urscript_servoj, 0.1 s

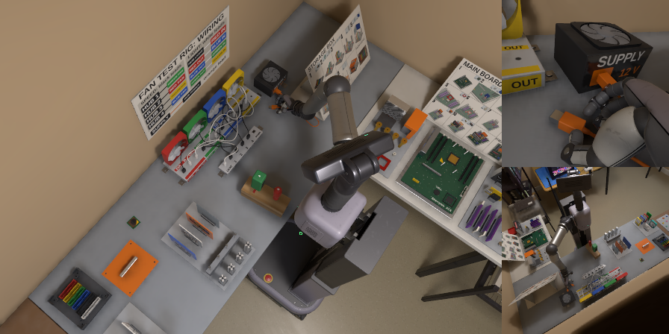R joints 106 48 -3 93 -30 38 46, 486 -397 809, 47 36 -81, 61 -79 0, 12, tips 15 22 90, 15 57 92, 6 37 62, -8 34 56. Torso joints 830. Base. Camera 73 456 2443, 19 -31 -93, -79 -61 5
servoj([1.8511, 0.8324, -0.0565, 1.6186, -0.5293, 0.6718, 0.8050])
rq_move(217)
set_thumb([0.015, 0.022, 0.090])
set_index([0.015, 0.057, 0.092])
set_middle([0.006, 0.037, 0.062])
set_ring([-0.008, 0.034, 0.056])
set_torso([0.830])
set_base([0.000, 0.000, 0.0000])

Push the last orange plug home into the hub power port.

servoj([1.8061, 0.8210, -0.0276, 1.5890, -0.5203, 0.6747, 0.8111])
rq_move(216)
set_ring([-0.008, 0.033, 0.056])
set_base([0.000, 0.000, 0.0007])
